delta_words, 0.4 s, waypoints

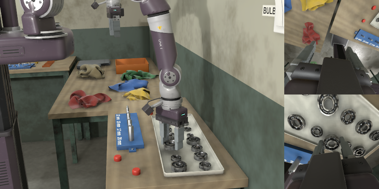R 79 439 941, 0 100 0, 67 0 -74, 50. L -132 139 1510, 0 100 1, 27 1 -96, 94. Base. Camera 473, -1 28 96, 100 4 0

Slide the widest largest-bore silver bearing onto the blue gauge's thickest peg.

R left 82 up 63 away 42 tipaway 0 close 11 L left 1 away 1 tipaway 0 B500500500
